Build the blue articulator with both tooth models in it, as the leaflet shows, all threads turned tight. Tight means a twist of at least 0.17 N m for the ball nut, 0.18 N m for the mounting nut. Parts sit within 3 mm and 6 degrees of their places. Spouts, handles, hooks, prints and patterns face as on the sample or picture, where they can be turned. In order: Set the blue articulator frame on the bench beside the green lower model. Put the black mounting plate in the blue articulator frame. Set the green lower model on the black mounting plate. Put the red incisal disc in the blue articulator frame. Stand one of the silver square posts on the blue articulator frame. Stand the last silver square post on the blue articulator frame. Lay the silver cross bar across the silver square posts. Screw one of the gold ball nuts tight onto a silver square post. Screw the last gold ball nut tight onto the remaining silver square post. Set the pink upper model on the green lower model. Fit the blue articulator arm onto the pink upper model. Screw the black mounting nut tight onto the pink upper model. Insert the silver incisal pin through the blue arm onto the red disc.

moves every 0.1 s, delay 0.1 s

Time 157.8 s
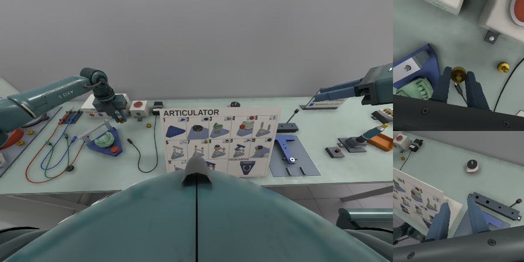C552 R586558328455571555577500564030e633537228 L406613358500600500597500526024e383551287 E500552

L467473494500482500500
L467483494499484500500
L472492496499488500500
L482497497500493500500
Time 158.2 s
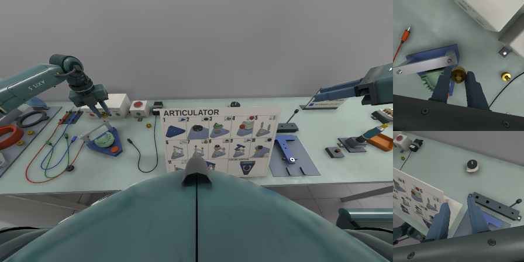C552 R586558328455571555577500564030e633537228 L393605355500600500588500547024e378547282 E500552

L491500498
L497500499500499501500
hold
hold
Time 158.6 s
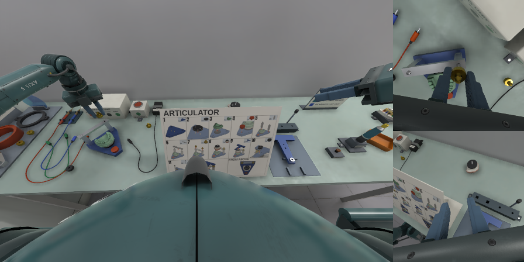C552 R586558328455571555577500564030e633537228 L391605355500600500587500550024e378547281 E500552

L500503501
L500507501
L500510500
L500511500
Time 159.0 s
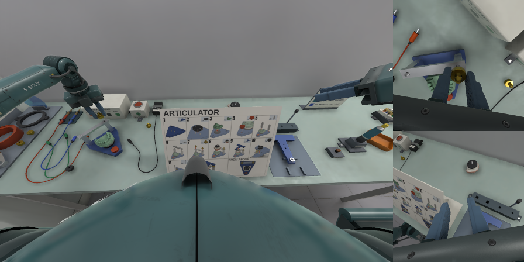C552 R586558328455571555577500564030e633537228 L390607355500600500587500550024e378547281 E500552

L500511500
L501510500
L501508500
L500506500
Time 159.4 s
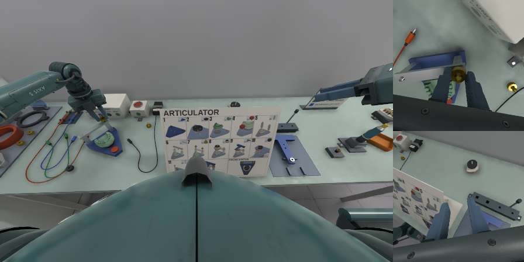C552 R586558328455571555577500564030e633537228 L391612355499600500587501550024e379549282 E500552

L500504500
L500503500
hold
L500502500500500499500
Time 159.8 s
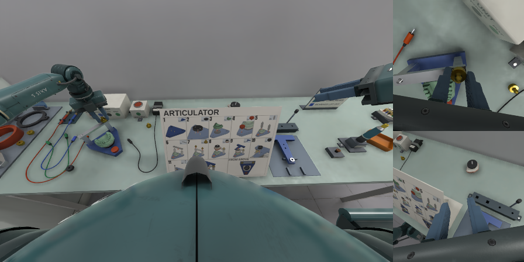C552 R586558328455571555577500564030e633537228 L390613355499600500587501550024e379550282 E500552

hold
hold
L500501500500522500500
L500501500500543500500e499496499
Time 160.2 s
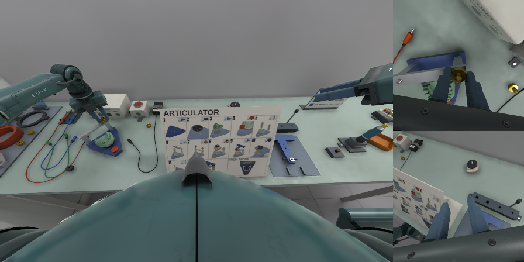C552 R586558328455571555577500564030e633537228 L391613355500600500592500539024e379550282 E500552

L500501500500552500500
L500501500500554500500
L500501500500553500500
L500501500500552500500
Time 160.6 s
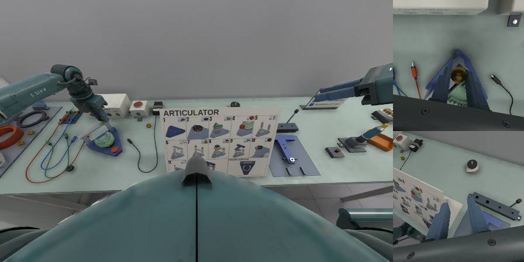C552 R586558328455571555577500564030e633537228 L391613355500600500593500463024e378549281 E500552

L500501500500553500500
L500501500500554500500
L499501500499553500500
L499501500499552500500
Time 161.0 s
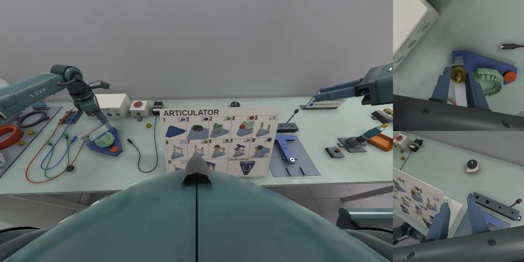C552 R586558328455571555577500564030e633537228 L391613355500600501547501412024e378549281 E500552

L500501500500552500500
L500501500500553500500
L500501500500553500500
L500501501500554500500
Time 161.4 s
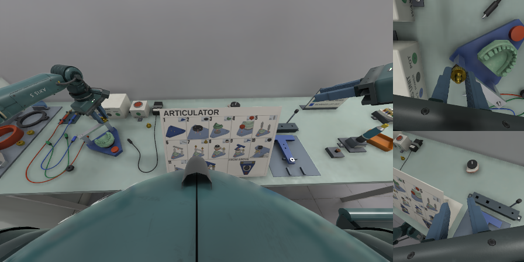C552 R586558328455571555577500564030e633537228 L391613355500600500463500407024e378549281 E500552

L500501501500553500500
L500501500499552500500e500495501
L500501500499553500500
L500500500500550500500
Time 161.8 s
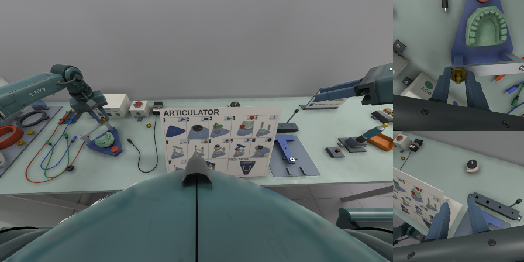C552 R586558328455571555577500564030e633537228 L391612355500600500408500461024e378547282 E500552

L500500500500532500500
L499500501500512500508
hold
L500499500
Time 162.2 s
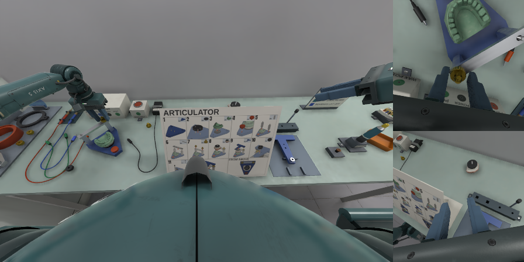C552 R586558328455571555577500564030e633537228 L390612355500600500401500488032e378547282 E500552

hold
L500500500500496500500
L500500500500476500500
L500500500500455500500
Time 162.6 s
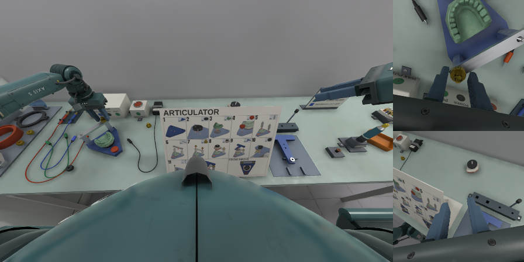C552 R586558328455571555577500564030e633537228 L391612355500600500404500473032e378547282 E500552

L500500500500446500500
L500500500500444500500
L500500500500445500500
L500500500500444500500
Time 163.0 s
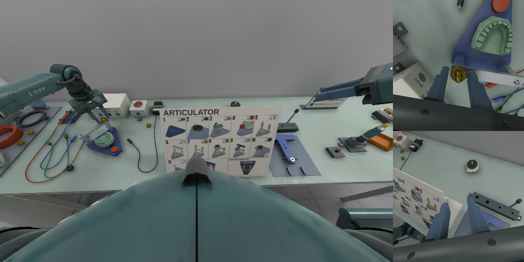C552 R586558328455571555577500564030e633537228 L391612355500600500453500412032e378548282 E500552

L500500500500444500500
L500500500500443501500
L500500500500444501500
L501500500501444500500e499498499
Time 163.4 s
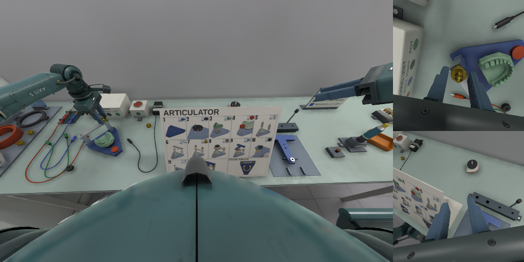C552 R586558328455571555577500564030e633537228 L390612355500600500534500406032e378548282 E500552

L500500500501444500500
L500500500500443500500
L500501500500444500500
L500501500500444500500
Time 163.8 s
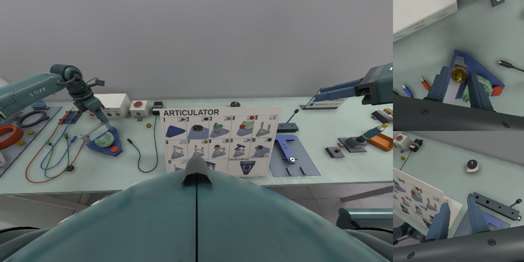C552 R586558328455571555577500564030e633537228 L391613355500600500593500462032e378549281 E500552

L500500500500443500500
L500499500500443500500
L500500500500444501500
L500500500500444501500
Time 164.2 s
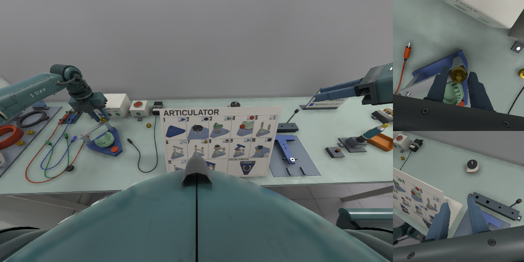C552 R586558328455571555577500564030e633537228 L390613355500600500590500544032e378549281 E500552

L500500500500444500500
L500500500500444500500e500498500
L500500500500444500500
L500500500500444500500
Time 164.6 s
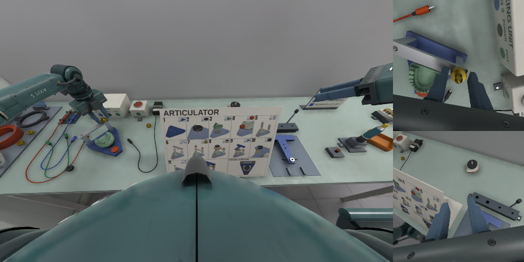C552 R586558328455571555577500564030e633537228 L391613355500600500528500596032e378549281 E500552

L500500500500443500500
L500500500500444501500
L500500500500444501500
L500500500500448500500
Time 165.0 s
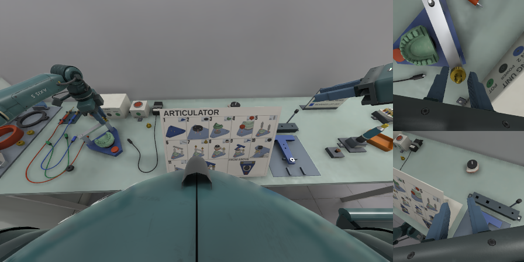C552 R586558328455571555577500564030e633537228 L391613355500600500447500585032e379550281 E500552

L500500500500467500500
L500500500500488500500
hold
L500500500500500500500
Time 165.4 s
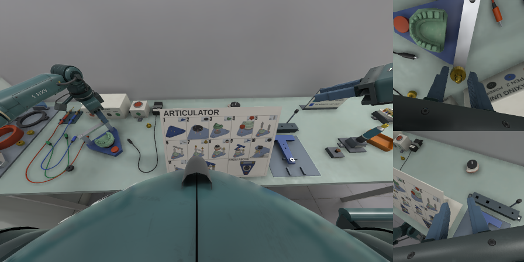C552 R586558328455571555577500564030e633537228 L391613355500600500425500566032e379551281 E500552

L500500500500500500490
hold
hold
hold
hold
